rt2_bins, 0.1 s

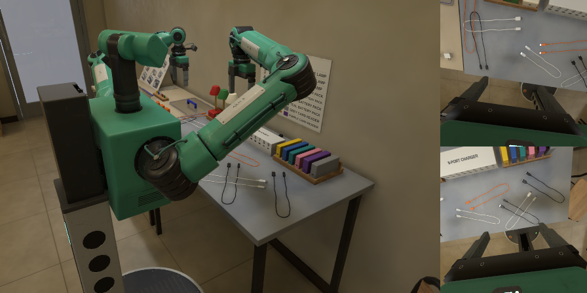R 499 49 356, 0 0 -100, 0 -100 0, 110. L 455 486 314, 0 0 -100, 0 -100 0, 110. Base. Camera -193 -898 723, 48 75 -45, 85 -53 1

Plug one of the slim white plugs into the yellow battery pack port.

0 128 128 128 128 128 128 0 128 128 128 128 128 128 0 131 125 129
